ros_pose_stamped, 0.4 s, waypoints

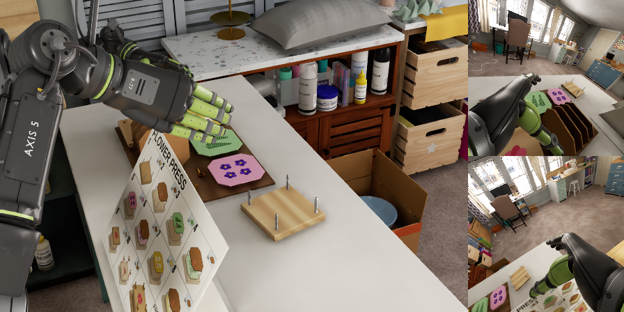R 412 -239 479, 38 68 -63, 82 -56 -11, 96, tips 15 -12 123, 21 106 124, 4 106 125, -13 107 122, -28 104 102. L 396 446 170, 6 -85 -53, -100 -1 -10, 96, tips 15 33 110, 21 -126 110, 4 -127 112, -12 -127 107, -30 -122 87. Base. Camera 357 -999 870, 13 83 -54, 98 -17 -4
right_pose: {position: {x: 0.4118, y: -0.2387, z: 0.4792}, orientation: {x: -0.808, y: -0.403, z: -0.355, w: 0.243}}
right_gripper: {position: 0.0960}
right_thumb: {thumb_x: 0.0149, thumb_y: -0.0120, thumb_z: 0.1231}
right_index: {index_x: 0.0211, index_y: 0.1056, index_z: 0.1242}
right_middle: {middle_x: 0.0039, middle_y: 0.1063, middle_z: 0.1253}
right_ring: {ring_x: -0.0125, ring_y: 0.1067, ring_z: 0.1216}
right_little: {little_x: -0.0281, little_y: 0.1044, little_z: 0.1022}
left_pose: {position: {x: 0.3955, y: 0.4463, z: 0.1698}, orientation: {x: 0.604, y: -0.632, z: 0.374, w: 0.309}}
left_gripper: {position: 0.0960}
left_thumb: {thumb_x: 0.0147, thumb_y: 0.0330, thumb_z: 0.1101}
left_index: {index_x: 0.0212, index_y: -0.1258, index_z: 0.1103}
left_middle: {middle_x: 0.0039, middle_y: -0.1270, middle_z: 0.1117}
left_ring: {ring_x: -0.0124, ring_y: -0.1269, ring_z: 0.1075}
left_little: {little_x: -0.0298, little_y: -0.1225, little_z: 0.0866}
base: {forward: 0.0000, left: 0.0000, turn_left: 0.000}

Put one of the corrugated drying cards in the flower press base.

right_pose: {position: {x: 0.4118, y: -0.2390, z: 0.4791}, orientation: {x: -0.808, y: -0.403, z: -0.355, w: 0.243}}
left_pose: {position: {x: 0.3564, y: 0.4800, z: 0.1465}, orientation: {x: 0.622, y: -0.528, z: 0.444, w: 0.370}}
left_thumb: {thumb_x: 0.0147, thumb_y: 0.0325, thumb_z: 0.1097}
left_index: {index_x: 0.0212, index_y: -0.1256, index_z: 0.1103}
left_ring: {ring_x: -0.0125, ring_y: -0.1267, ring_z: 0.1076}
left_little: {little_x: -0.0296, little_y: -0.1225, little_z: 0.0866}
base: {forward: 0.0001, left: 0.0001, turn_left: 0.001}
